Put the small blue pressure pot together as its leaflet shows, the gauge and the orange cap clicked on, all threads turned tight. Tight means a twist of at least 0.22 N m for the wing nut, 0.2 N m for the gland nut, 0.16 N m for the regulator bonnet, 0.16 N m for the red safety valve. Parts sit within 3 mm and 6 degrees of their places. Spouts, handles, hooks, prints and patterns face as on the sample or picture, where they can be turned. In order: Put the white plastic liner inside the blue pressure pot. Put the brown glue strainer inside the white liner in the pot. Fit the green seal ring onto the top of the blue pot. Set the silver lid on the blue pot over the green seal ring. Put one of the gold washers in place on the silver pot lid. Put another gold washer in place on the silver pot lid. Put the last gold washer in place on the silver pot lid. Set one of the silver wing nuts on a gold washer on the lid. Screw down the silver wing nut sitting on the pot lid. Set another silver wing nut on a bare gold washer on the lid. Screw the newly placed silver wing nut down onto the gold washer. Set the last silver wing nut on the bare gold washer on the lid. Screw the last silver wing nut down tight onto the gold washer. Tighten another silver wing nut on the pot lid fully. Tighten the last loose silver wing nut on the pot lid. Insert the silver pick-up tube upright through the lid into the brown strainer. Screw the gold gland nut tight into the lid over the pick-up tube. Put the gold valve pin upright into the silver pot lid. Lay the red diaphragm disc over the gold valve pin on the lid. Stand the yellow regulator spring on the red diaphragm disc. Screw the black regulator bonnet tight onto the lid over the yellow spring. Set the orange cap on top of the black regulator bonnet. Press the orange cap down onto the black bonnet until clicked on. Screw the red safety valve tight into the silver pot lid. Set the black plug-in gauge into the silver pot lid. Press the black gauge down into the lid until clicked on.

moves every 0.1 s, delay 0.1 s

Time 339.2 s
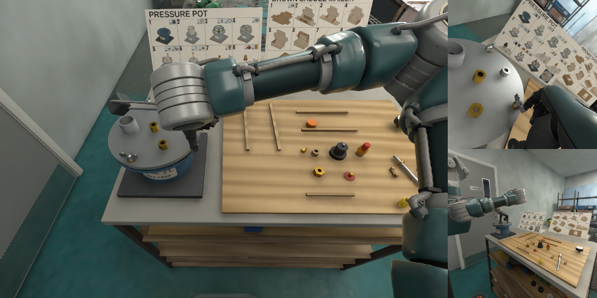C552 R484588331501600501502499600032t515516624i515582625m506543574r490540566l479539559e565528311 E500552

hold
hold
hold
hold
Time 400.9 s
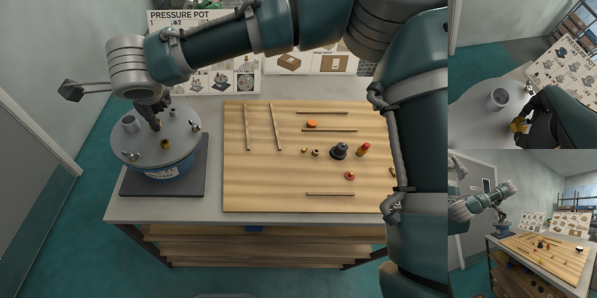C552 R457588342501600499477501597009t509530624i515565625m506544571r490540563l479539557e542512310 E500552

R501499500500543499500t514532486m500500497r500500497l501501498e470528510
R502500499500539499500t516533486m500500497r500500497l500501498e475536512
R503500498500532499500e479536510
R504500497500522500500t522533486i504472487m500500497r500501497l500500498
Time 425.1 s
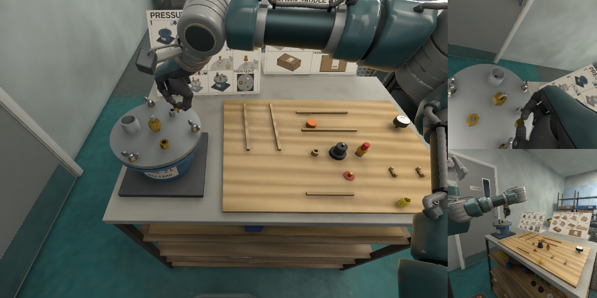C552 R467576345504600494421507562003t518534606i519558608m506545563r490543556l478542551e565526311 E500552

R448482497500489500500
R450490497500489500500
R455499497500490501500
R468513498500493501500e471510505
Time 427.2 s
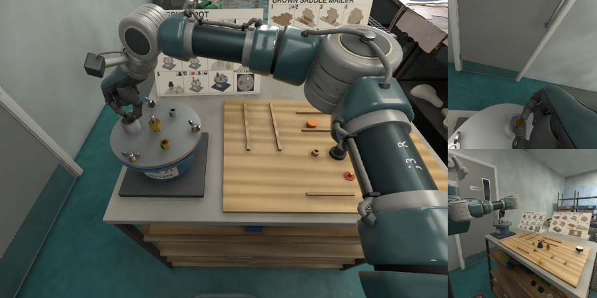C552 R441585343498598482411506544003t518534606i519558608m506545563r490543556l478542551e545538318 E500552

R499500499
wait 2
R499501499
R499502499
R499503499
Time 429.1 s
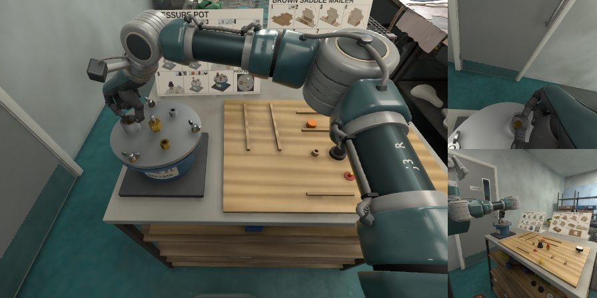C552 R441587343498598483411506544009t518530606i518564608m506544568r490541560l479540555e544539318 E500552

Rm500500503l500500502
hold
Rr500500501
Rl501500501
R500499499
R500494499
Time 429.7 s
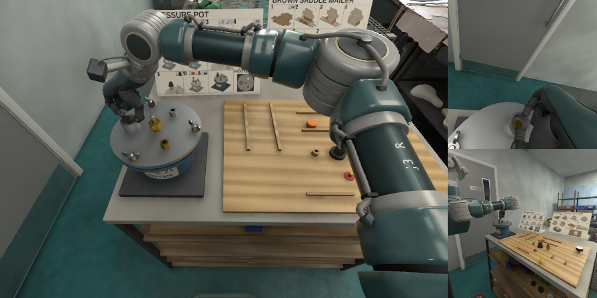C552 R441587343498598483411506544009t518530606i518564608m506543572r490540564l479540558e544539318 E500552

R499489499m500500501e498493499
R499488499r500500501l500500501e498493499
R499490498m500500502e499495499
Rr500500501
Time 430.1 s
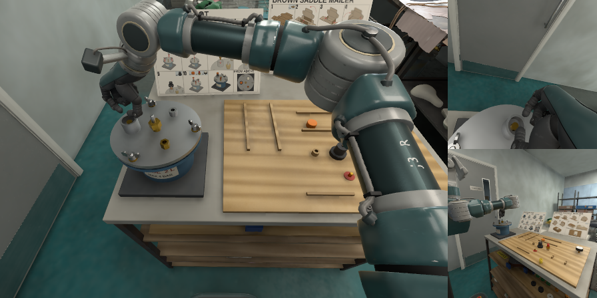C552 R441583343498598483411506545009t518530606i518564608m506543573r490540565l479540558e544537318 E500552

R500498499r500500501
Rl500499501
hold
hold
R499497499
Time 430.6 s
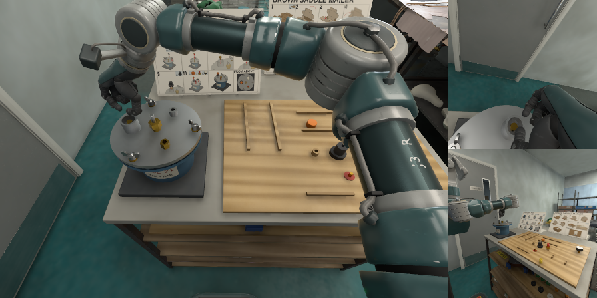C552 R441582343498598483411506544009t518530606i518564608m506543574r490540566l478539560e544536317 E500552

R499494499
R499494498
R499495498
hold
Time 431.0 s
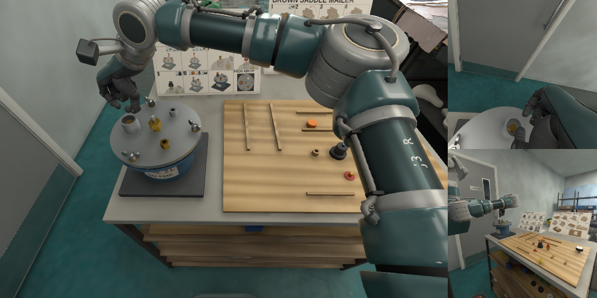C552 R441579343498598483411506544009t518530606i518564608m506543574r490540566l478539560e544535317 E500552

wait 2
Rt500499501i500501502
Rt500493509i498509511
Rt501478517i497524517
Rt499467516i498533513
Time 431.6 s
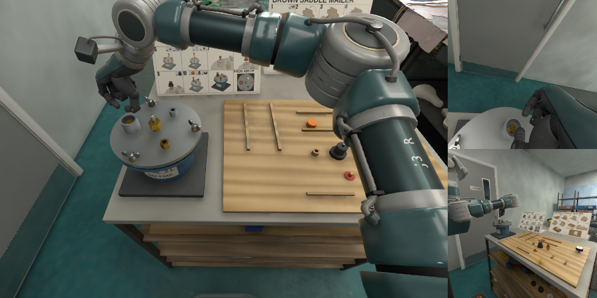C552 R441579343498598483411506544016t518526612i516570616m506543574r490540566l478539560e544535317 E500552

Rt498467508i500527505
Ri501517499
Rt498490498
hold
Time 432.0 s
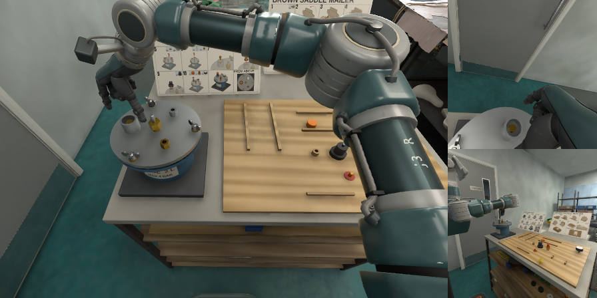C552 R441579343498598483411506544068t516490624i515604624m506543574r490540566l478539560e544535317 E500552

hold
R500491499t500509501i500495501
R502482499t500511501i499489501
R512477498500503500500t500512501i500489501
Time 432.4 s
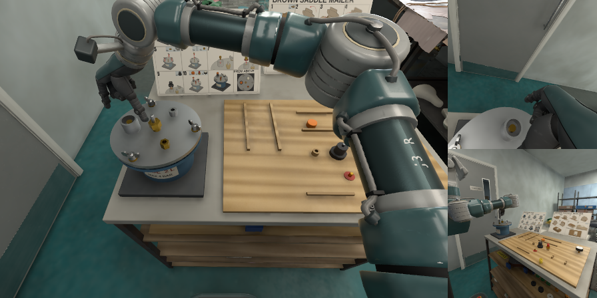C552 R441578343498598482411506544069t515490624i516604624m506543574r490540566l478539560e544534317 E500552

R526478496500507499500t500512500i500488500
R540491495501511499500t500512500i500487500e539485492
R549506494501513499500t500512500i500487500e547491490
R552514493501514498500t500512500i500487500e548496488
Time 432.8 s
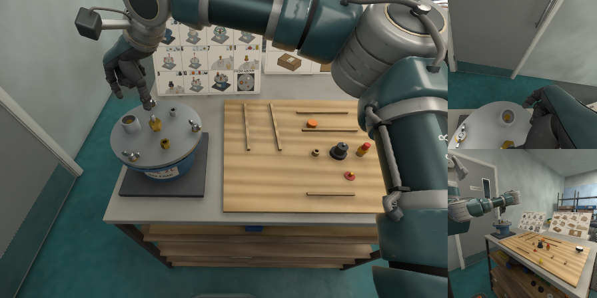C552 R452570342497599484415507553044t515506624i515588625m506543574r490540566l478539560e554528315 E500552

R552516493501514498500t500511500i500487500e547498485
R551516493501514498500t500509500i500488500e545501483
R551515493501514498500t500508500i500489500e544501480
R550515494501514498500t500509500i500496500
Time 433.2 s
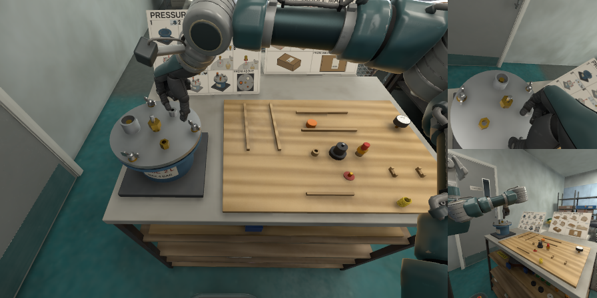C552 R474577340496599486429507570023t515520624i515571625m506543574r490540566l478539560e575527308 E500552

R550515494501513498500t500503500i500496500
R551516493501513498500t500504500
R551516493501514498500t500504499i500495499e539508471
R551515493501514498500t502520494i503481494m500500498r500500498l501501498e534508470
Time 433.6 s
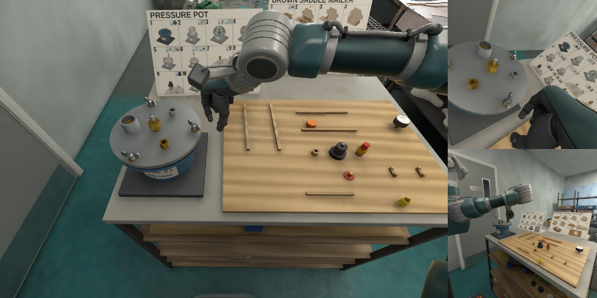C552 R497584338495599489445507583013t515526625i515565625m506543574r490540566l478539560e593530298 E500552

R551515494501514498500t500503499i500498499m500500501r499500500l501500500e533511468
R551515494501514498500t501512497i502490497m500500499r500500498l500501499e533513465
R551515494501514498500t499491503i498511503m500500501r500500501l500500501
R551515494501514498500
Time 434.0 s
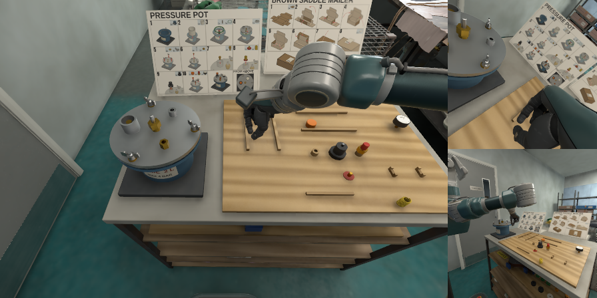C552 R520591336495600492464506593000t516536622i517556623m506543574r490540565l479539559e608534284 E500552

R551516493501514497500
R551515493501514497500i499503501
R550515494501514498500
R551515494501514498500
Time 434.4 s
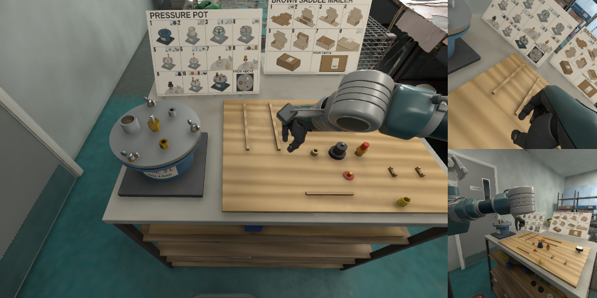C552 R545598334497600495488505599009t515530624i515564625m507543574r490540566l479539560e621544263 E500552

R551515493502514498500
R551515494502514498500
R550515494501514498500
R551515494501514498500
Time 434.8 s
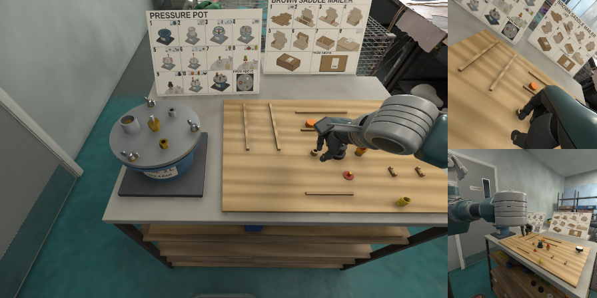C552 R568605332498600498509503600009t515529624i515564625m507543574r490540566l479539560e625550246 E500552

R549516494501513498500
R541519494501511498500
R529522496501509498500
R515521498501505499500
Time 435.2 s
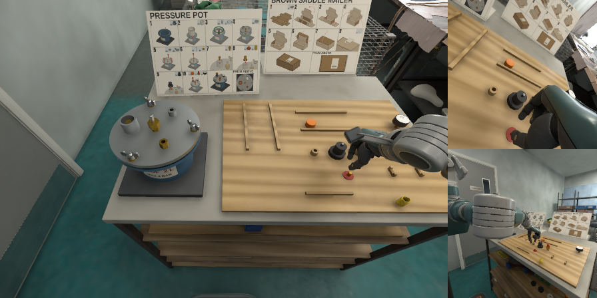C552 R588613330500600499527501596009t515529624i515564625m507543574r490540566l479539560e626552236 E500552

R504516499
R500508499
hold
hold
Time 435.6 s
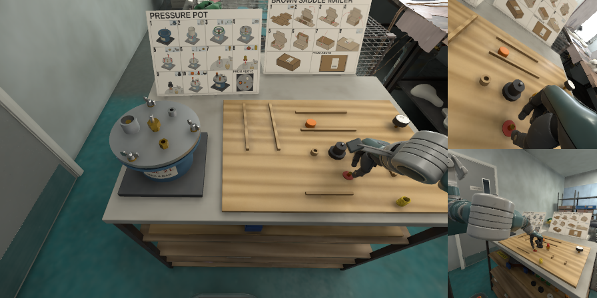C552 R591619330500600500530500595009t515529624i515564625m507543574r490540566l479539560e626552236 E500552

hold
hold
hold
R499499500
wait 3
R498504499
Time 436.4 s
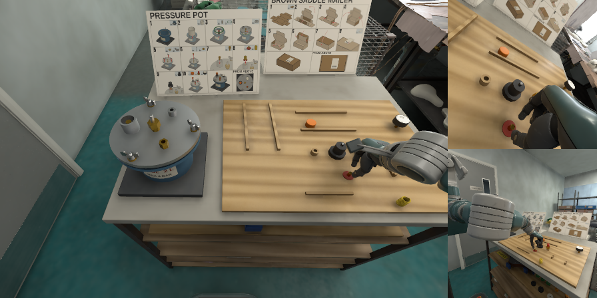C552 R591619330500600500530500595009t515529624i515564625m507543574r490540566l479539560e626552236 E500552

R497509499
R498511499
R498509499
hold
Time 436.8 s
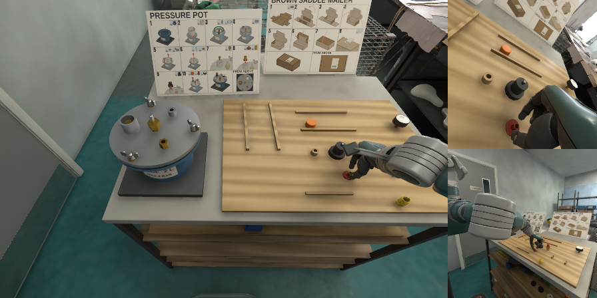C552 R590622330500600500530500595009t515529624i515564625m507543574r490540566l479539560e626552237 E500552

R499501499
hold
hold
R499499499t499504500i500497500
Rt500506500i501495500
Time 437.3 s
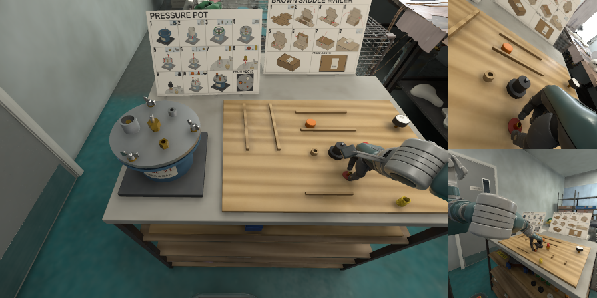C552 R590624330500600500530500596009t515529624i515564625m507543574r490540566l479539560e626552238 E500552

Rt500506500i501495500
Rt500505500i500495500
Rt500505500i500495500
Rt500505500i501494500
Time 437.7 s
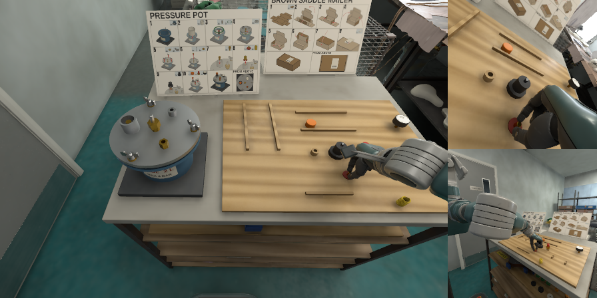C552 R590624330500600500530500595001t515535625i516559626m507543574r490540566l479539560e626552237 E500552

Rt501503499i501496499
Rt501507497i502492497m500500497r500500498l500500498
Rt501509496i501491496r500500497l501500497
Rt500511497i501490497m500500497
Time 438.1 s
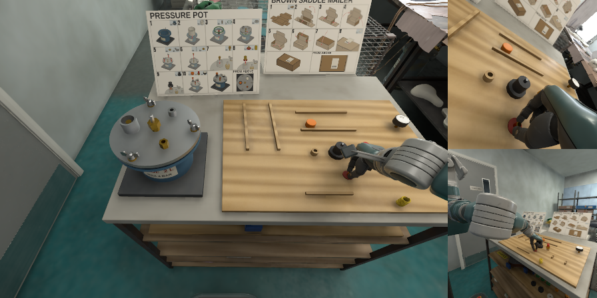C552 R590623330500600500530500595000t515536625i516557626m506543573r490540566l479539559e626552237 E500552

Rm500500497r500500497l501501497
Rt501510497m500500497r500500497
Rm500500497l500500498
R499498499m500500497r500500497l500500498
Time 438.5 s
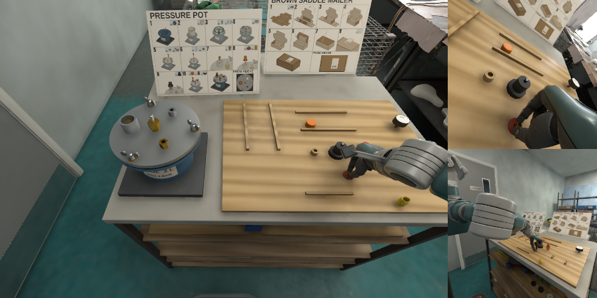C552 R590623330500600500530500595000t515537625i516557626m507543569r490540561l479540555e626552238 E500552

R499491499
R497482499m500500497r500501497l500501498
R489472500500497500500
R478467501500494500500
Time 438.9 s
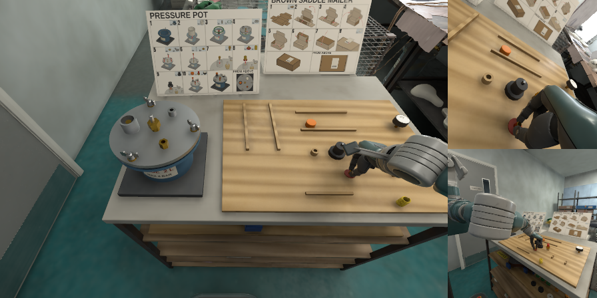C552 R589618330500600500529500596000t515537624i516557626m507544566r490541558l479540553e626552236 E500552

R464471503500491500500m500501498r500501498l500501498
R453478504499488500500
R448481505499486500500
R447482505499486500500i502490496r499502499
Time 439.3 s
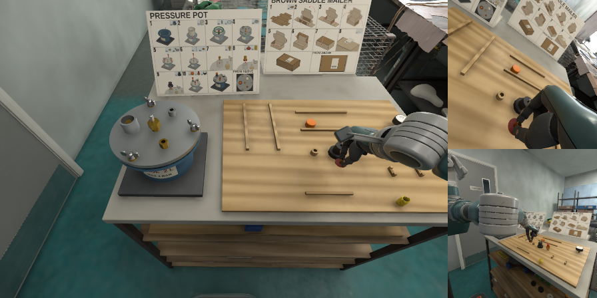C552 R573607332500600499514501599000t515537624i516557626m507545563r490542556l478542551e625550247 E500552

R448483504500486501500
R448483503500486501500
R448482504500486501500e487486538
R447482504499486500500e485483540
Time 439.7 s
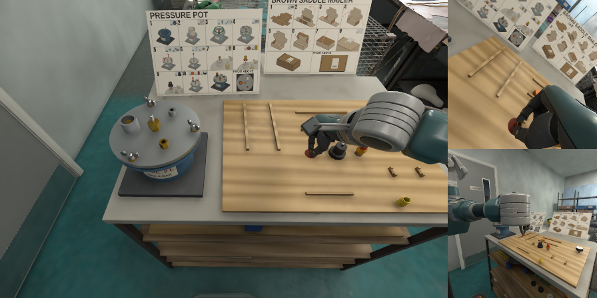C552 R553600333500600499496501600000t515537624i516557626m507545563r490543556l478542551e622548259 E500552

R447483504499487500500e482485540
R448483504500487501500e478487538
R448482504500486501500e476485536
R448482504500486500500
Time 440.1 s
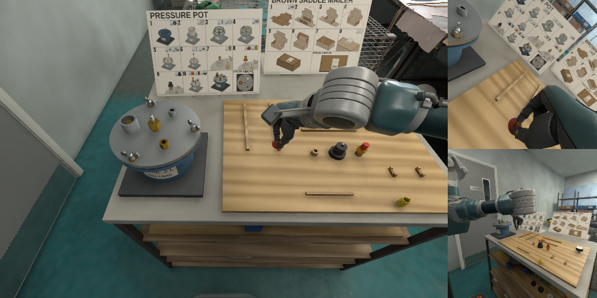C552 R528592335500600498473502596000t515537624i516557626m507545563r490543556l478542551e611539281 E500552

R448483504500486500500
R448483504500486501500
R448483504500486501500
R448482504500486501500e464488528
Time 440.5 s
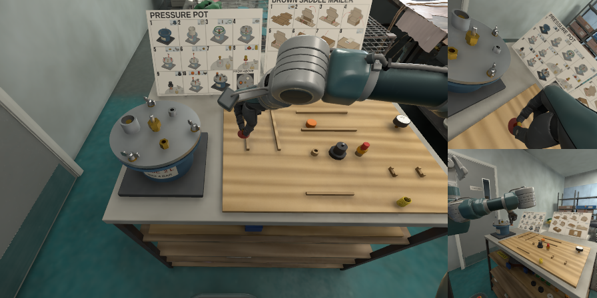C552 R506585337500600497453503588000t515537624i516557626m507545563r490543556l478542551e597534296 E500552

R448482504500486501500e463487525
R448482504500486501500
R448483504499486501500t502510497
R448483504500487500500
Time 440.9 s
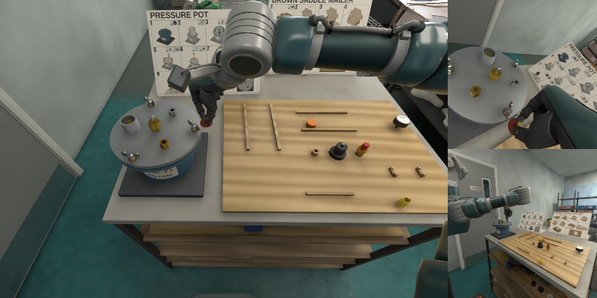C552 R486578339500600496437503578000t515537624i516557626m507545563r490543556l478542551e584530304 E500552

R448483504500487500500
R448483503500486501500e456494514
R448484504500486501500
R449485504500487501500
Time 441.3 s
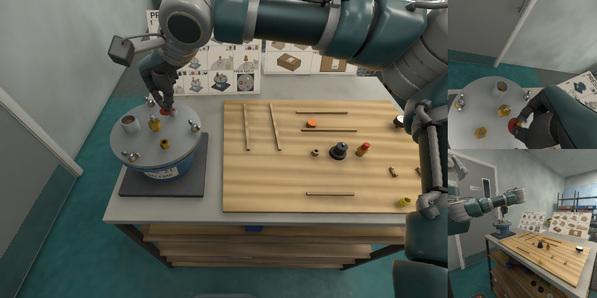C552 R464571340501600495423504563000t515537624i516557626m507545563r490543556l478542551e565527312 E500552

R453496503500488501500
R460508502500489501500
R474519501500493500500
R487525500501497500500e490512503
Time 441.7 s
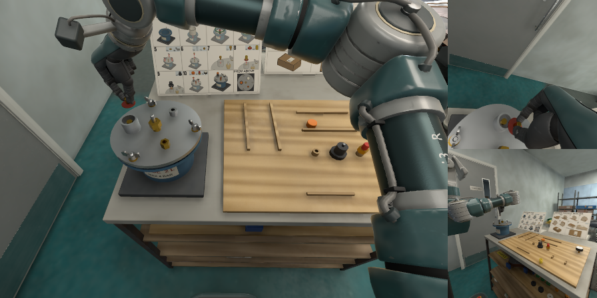C552 R443570342502600494411504546000t515537624i516557626m507545563r490543556l478542551e544531316 E500552

R496523499501499501500
R499516499
R500508499
R500503499
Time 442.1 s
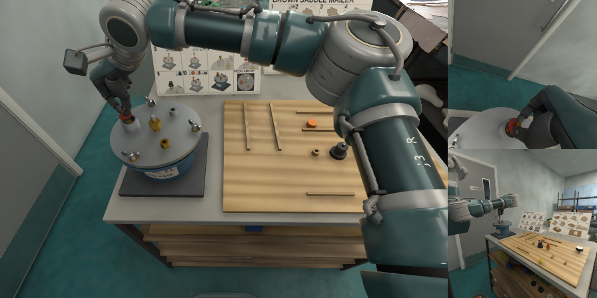C552 R441578342501600495411503545000t515537624i516557626m507545563r490543556l478542551e544534317 E500552

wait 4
R500500499
hold
hold
R499500498
hold
R499501499
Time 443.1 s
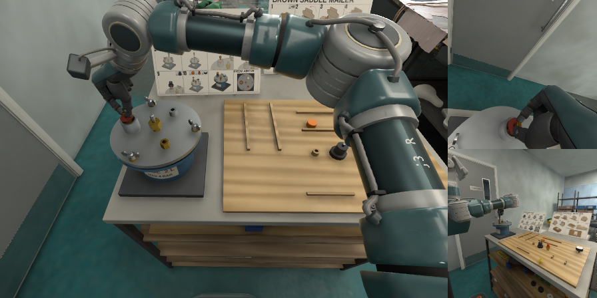C552 R441579342501600495411503545000t515537624i516557626m507545563r490543556l478542551e544535317 E500552

R500503499t503510497
R500505498
R500505498
R500504499
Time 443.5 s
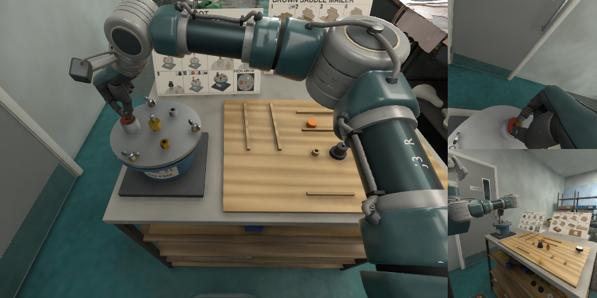C552 R441581342501600495411503545000t516537624i516557626m507545563r490543556l478542551e544535317 E500552

R499504499
R499504498
R499504498
hold
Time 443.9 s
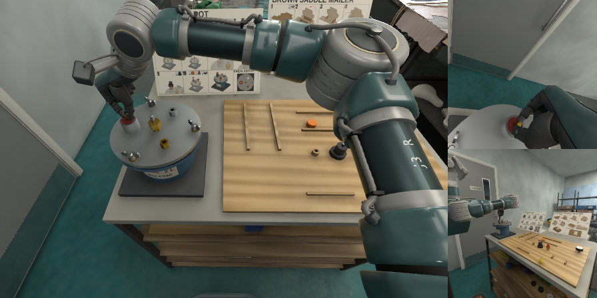C552 R441581342501600495411503545000t516537624i516557625m507545563r490543556l478542551e545536317 E500552

hold
hold
Rt500510497
hold
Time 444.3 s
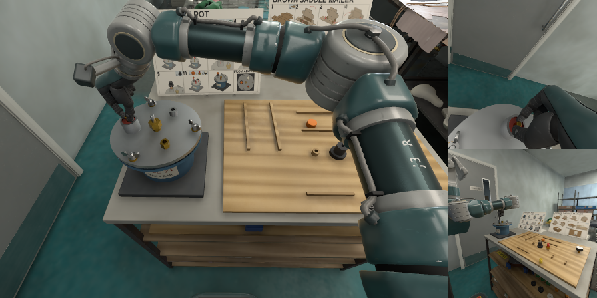C552 R441582342501600495411503545000t517537624i516557625m507545563r490543556l478542551e545536317 E500552

Rt500507498i501493498
Rt500503499i500498499
Rt501500500i500501500
Rt501499500i500501500
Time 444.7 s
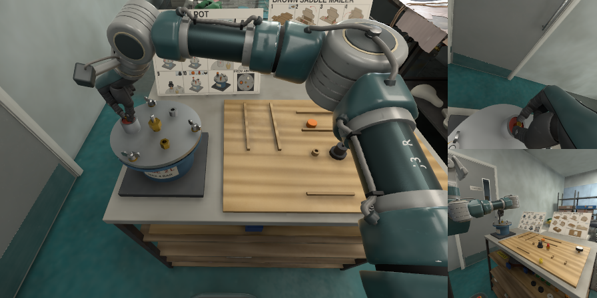C552 R441582342501600495411503545000t516536625i516557626m507545563r490543556l478542551e545536318 E500552

Rt501498500i500502500
Rt501497500i500502500
Rt500494500i499505500m500500502r500499501l500499501
Rt499493500i499506500m500499505r500499502
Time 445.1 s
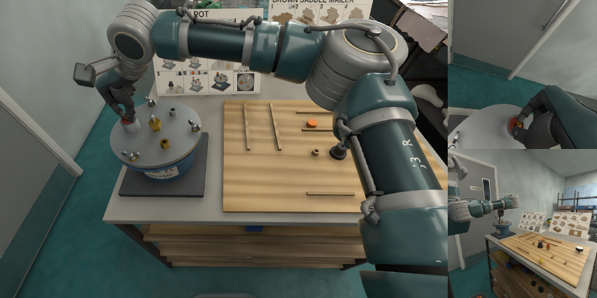C552 R441582342501600495411503545001t517535624i516559625m507545563r490543556l478542551e545536317 E500552

Rt499492500m500499504r500498506l500499504
Rt498493500i498506500m500498505r500499504
Rt499498500i499506500m500498504r501497504l501499506
Rt499501501m500499504r500499505
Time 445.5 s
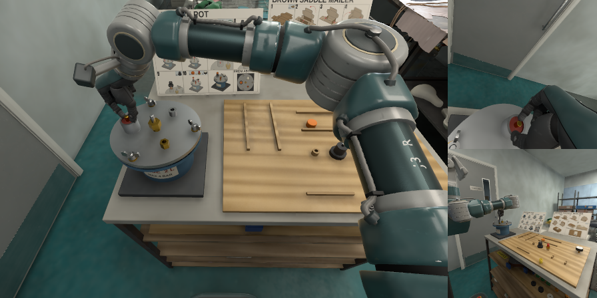C552 R441582342501600495411503545009t515528624i515562624m507543569r490541561l478540554e544536318 E500552

Rt500502500i499505501l501499504
Rt500502500m499501502r500501503
Ri498505502
R498499499t500495500i498511502m500501502r500500501
R498492499i498513502
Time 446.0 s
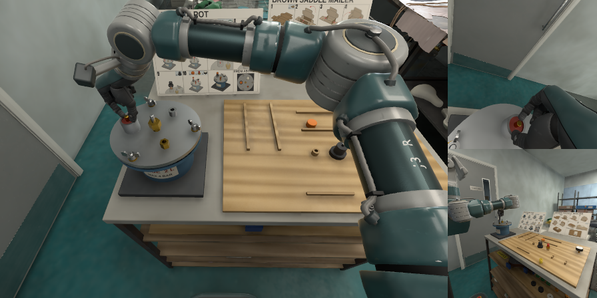C552 R441582342501600495411503545008t515530624i515563625m506543573r490540565l479539559e544536318 E500552

R501484499i499512501
R514478498500504500500i501500499
R529480498500509500500i501495499e525483495
R543491499501512500500
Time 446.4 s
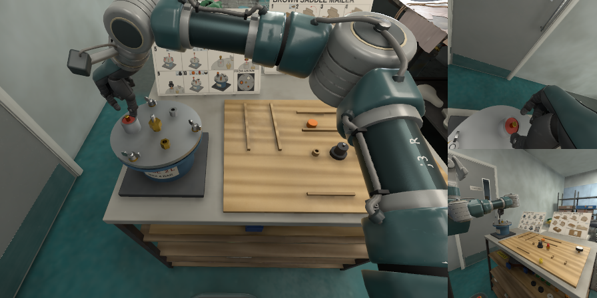C552 R445575342501600495413503549019t515525624i515574626m507543574r490540566l479539559e551531316 E500552

R551505499501514499500i500497500
R554512498500515499500
R554512498500515500500e547500485
R553512497500515500500
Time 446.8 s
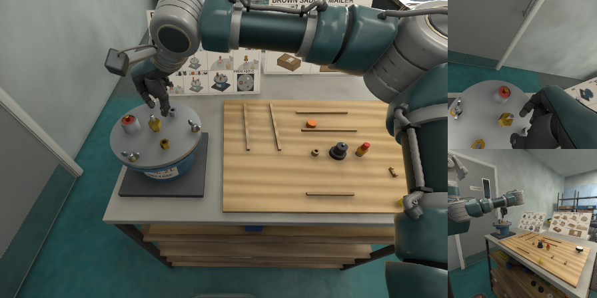C552 R467577342500600496425502566017t515525624i515570625m507543574r490540566l479539559e571530311 E500552

R553512496500516499500
R553512496500516499500
R552512495500515499500e540505476
R552513494500515499500e539504473
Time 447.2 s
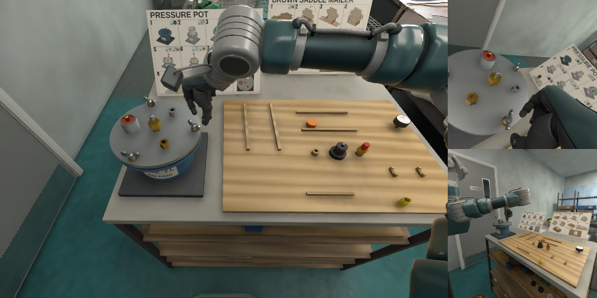C552 R491582341499600497443502582017t515525624i515570625m507543574r490540566l479539559e590533301 E500552

R552512494500515499500
R553511493500515499500
R553511492501515499500
R552512491501515499500
